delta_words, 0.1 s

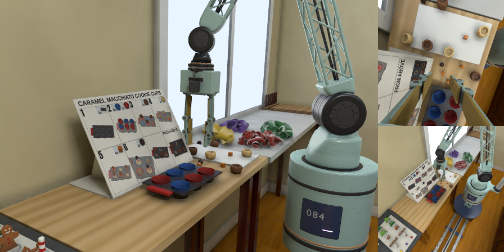R 39 292 1121, -1 100 -2, 91 0 -42, 55. Base. Camera 397, 0 21 98, 100 -2 0

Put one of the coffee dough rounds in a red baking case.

R right 18 down 1 away 55 tipaway 1 cw 1 tipright 1
